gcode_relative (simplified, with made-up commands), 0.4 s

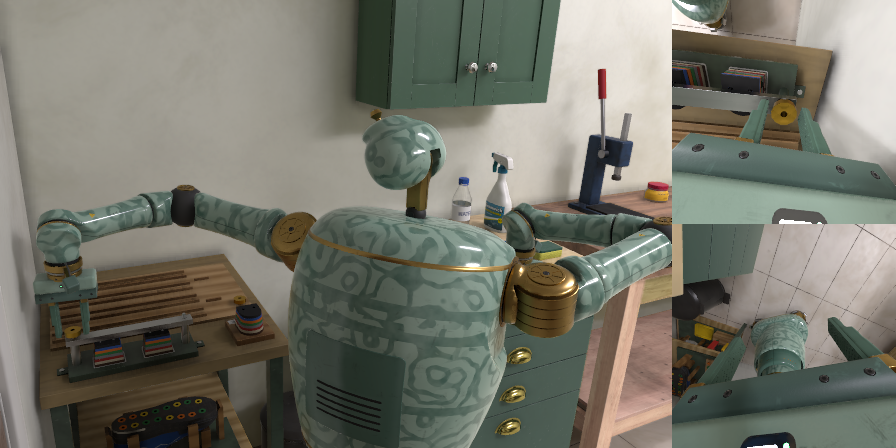R 432 -129 936, 0 0 -100, 0 -100 0, 110. L -194 610 955, -1 -1 -100, -74 67 0, 40. Base. Camera -859 -369 1564, 83 46 -33, 49 -87 2

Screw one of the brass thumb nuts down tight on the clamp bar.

T2 G91 G1 X0.4 Y0.2 Z0.2 A0.0 B0.0 C18.3 S22.9
